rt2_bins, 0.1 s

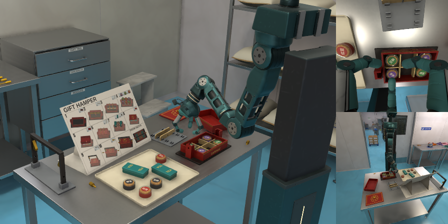R 456 60 106, 5 -5 -100, -26 -97 4, 49, tips 0 -33 138, 28 16 137, -28 16 138. Base. Camera -916 1076 936, 77 -50 -40, -53 -84 4

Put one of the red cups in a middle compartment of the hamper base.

0 136 135 130 124 120 151 169 128 128 128 128 128 128 128 128 128 128 128 128
